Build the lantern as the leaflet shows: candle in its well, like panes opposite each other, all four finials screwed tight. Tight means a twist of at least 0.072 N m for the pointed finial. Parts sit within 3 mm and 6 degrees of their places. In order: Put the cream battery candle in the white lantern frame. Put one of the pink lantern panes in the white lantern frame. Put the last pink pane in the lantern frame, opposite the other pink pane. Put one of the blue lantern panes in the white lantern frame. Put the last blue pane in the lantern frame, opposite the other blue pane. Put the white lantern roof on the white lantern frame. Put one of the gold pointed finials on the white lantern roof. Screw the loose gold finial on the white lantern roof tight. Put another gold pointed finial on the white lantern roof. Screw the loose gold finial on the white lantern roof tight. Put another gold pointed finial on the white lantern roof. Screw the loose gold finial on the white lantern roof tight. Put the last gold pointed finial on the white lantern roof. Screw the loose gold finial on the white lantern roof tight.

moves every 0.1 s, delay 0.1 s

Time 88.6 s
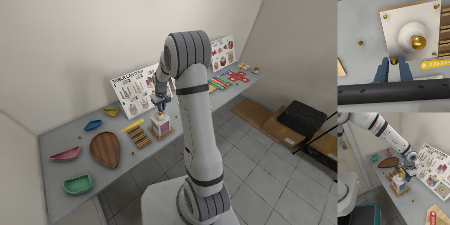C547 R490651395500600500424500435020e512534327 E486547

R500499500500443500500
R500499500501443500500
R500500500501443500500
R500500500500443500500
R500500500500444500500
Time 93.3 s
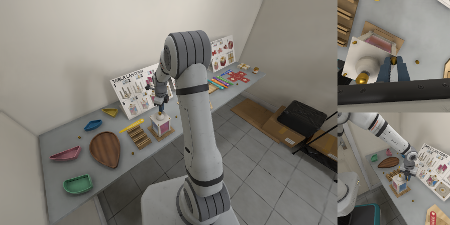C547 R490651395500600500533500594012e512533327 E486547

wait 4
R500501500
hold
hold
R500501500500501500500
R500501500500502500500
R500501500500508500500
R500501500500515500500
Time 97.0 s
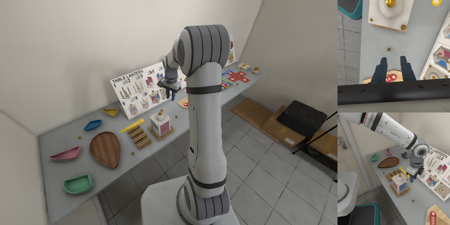C547 R506633403500600500413500549026e520530323 E486547

R521507511500463500500
R517515508500469500500
R513527506500477500500
R509538504501485500500
R504549502501493500500
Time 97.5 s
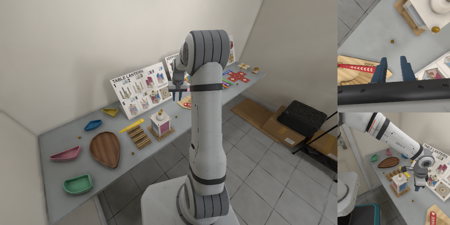C547 R515642408499600500400499493026e523533330 E486547

R501554501
R500554500500500499500
R500549499
R500536499
R500523500
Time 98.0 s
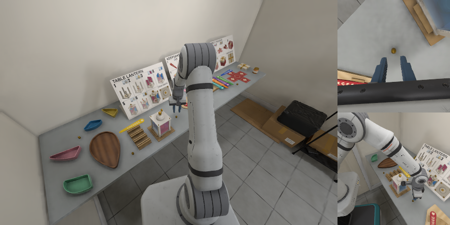C547 R516670408500600500401500490026e522545343 E486547

R500511500
hold
hold
hold
hold
R500508499
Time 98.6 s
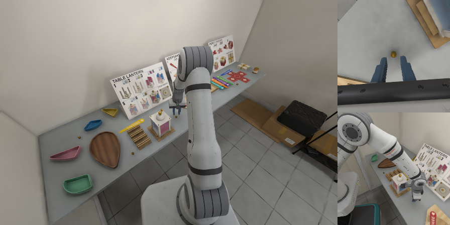C547 R516674409500600500401500490026e522548346 E486547

R500515499
R500516499
R501513499
R501510499
R500507500
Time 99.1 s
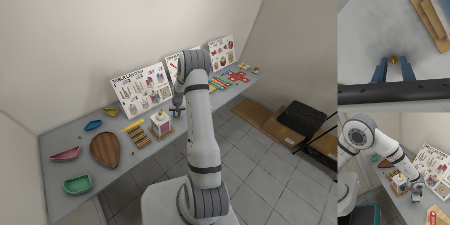C547 R516681408500600500401500490026e522551349 E486547

R500505500
R500504500
hold
R500501500
hold
hold
R500500500
R500499500
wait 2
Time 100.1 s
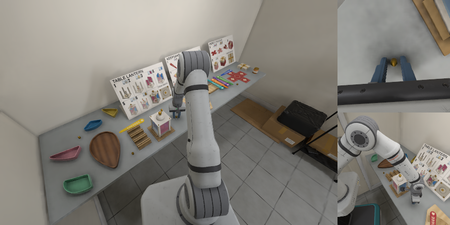C547 R516683408500600500401500490026e522553350 E486547

R500499500
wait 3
R500500500500500500495
hold
R500500500500500500495
R500500500500500500495
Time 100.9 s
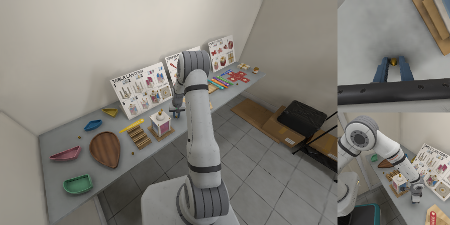C547 R516683408500600500401500490019e522553350 E486547

R500499500500500500495
R500499500500500500495
R500500499500500500495
hold
R500500500
hold
R500492500500500500504
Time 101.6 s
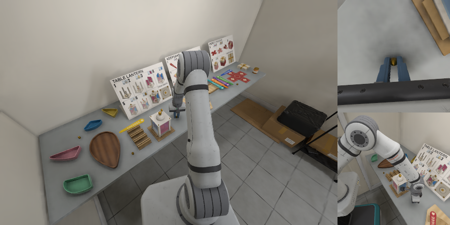C547 R516683408500600500401500490013e522553350 E486547

R500479500
R500465500
R500453500
R500447500
R500445500
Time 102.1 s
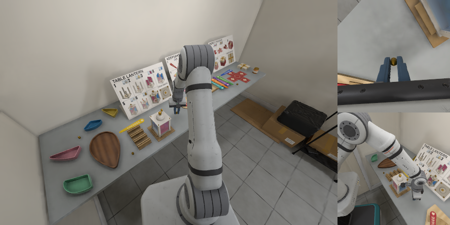C547 R516669408500600500401500490013e522545343 E486547

R500449500500491500500
R500455500500474500500
R500462499499462500500
R499466498499456500500
R497472492500453500500
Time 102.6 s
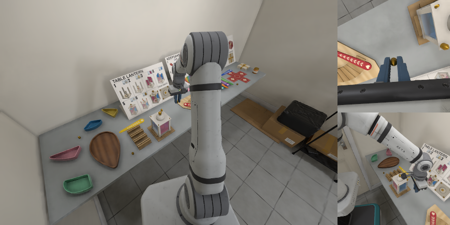C547 R516643408500600500410500457013e524534331 E486547

R493480484500452500500
R489488476500451500500
R487495471500450500500
R486499467500450500500
R485500466500449500500
